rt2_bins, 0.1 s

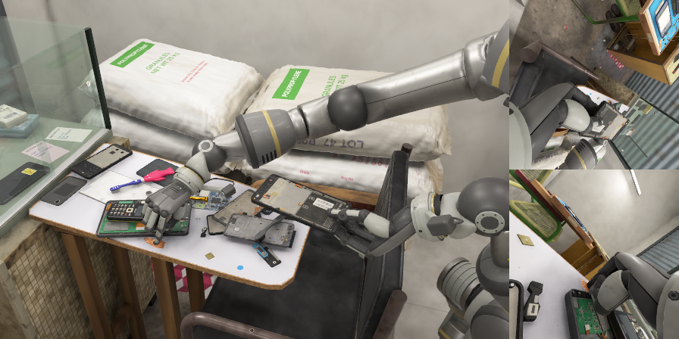R 814 -459 10, 49 12 -87, 74 47 48, 0, tips 18 37 68, 14 43 105, 5 37 63, -8 34 55, -19 33 50. L 624 -167 209, 54 -84 10, -19 -1 98, 0, tips 13 -33 104, 17 -47 106, 4 -44 105, -10 -40 102, -23 -41 92. Camera 958 218 644, -39 -72 -57, -88 47 0

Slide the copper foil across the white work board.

0 127 131 128 128 128 128 255 128 128 128 128 128 128 128 128 128 128 128 128 128 128 128 128 128 128 128 128 128 254 128 128 128 128 128 128 128 128 128 128 128 128 128 128 128
